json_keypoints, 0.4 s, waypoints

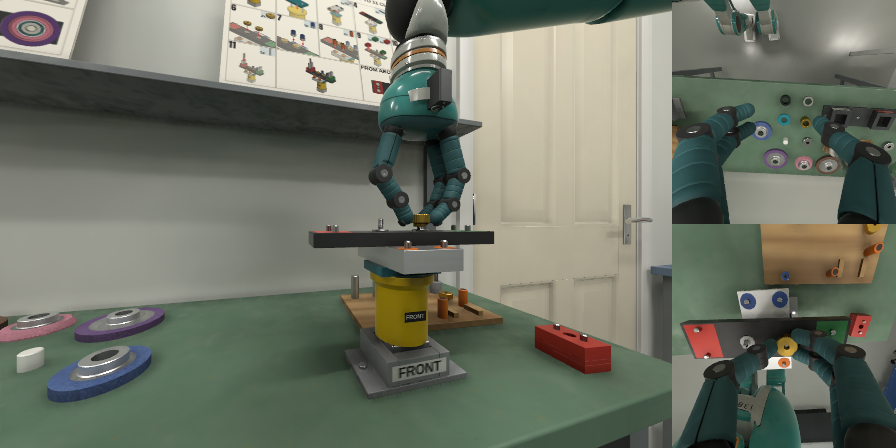R 399 -195 172, 1 0 -100, -8 -100 0, 14, tips 0 -15 145, 12 16 146, -12 16 146. L 320 210 233, 0 -1 -100, 4 100 -1, 64, tips 0 41 145, 12 -40 147, -12 -40 147. Base. Head -18 0. Camera 185 -28 159, 95 -31 0, -31 -95 0
{"right": {"points": [398.3, -194.9, 291.9, 400.2, -178.3, 171.8, 397.6, -212.0, 171.9], "thumb": [0.0, -14.8, 144.8], "index": [11.5, 15.9, 145.7], "middle": [-11.5, 16.1, 145.7]}, "left": {"points": [319.8, 211.1, 353.3, 321.9, 251.9, 232.9, 318.3, 168.0, 233.7], "thumb": [0.0, 41.1, 145.2], "index": [11.5, -39.9, 146.5], "middle": [-11.5, -39.9, 146.6]}, "base": [0.0, 0.0, 0.000], "head": [-0.315, 0.001]}

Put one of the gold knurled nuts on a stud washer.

{"right": {"points": [397.1, -195.0, 293.6, 391.7, -177.5, 173.6, 403.8, -212.8, 173.7], "thumb": [0.0, -17.5, 145.0], "index": [11.5, 18.3, 145.9], "middle": [-11.5, 18.3, 145.8]}, "left": {"points": [319.7, 211.3, 353.4, 321.8, 252.0, 233.0, 318.3, 168.1, 233.9], "thumb": [0.0, 40.9, 145.2], "index": [11.5, -39.4, 146.5], "middle": [-11.5, -39.3, 146.6]}, "base": [-0.2, 0.2, 0.000], "head": [-0.313, 0.001]}
